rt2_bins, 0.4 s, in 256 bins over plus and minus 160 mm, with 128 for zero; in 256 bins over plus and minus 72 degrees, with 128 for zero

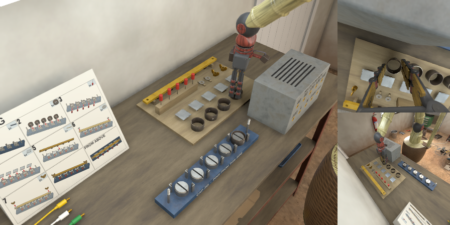R 591 74 909, 1 -1 -100, -51 86 -1, 48. Base. Camera -99 910 1740, 60 -44 -67, -59 -81 0

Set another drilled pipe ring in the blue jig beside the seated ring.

0 100 162 162 128 128 127 171 128 128 128
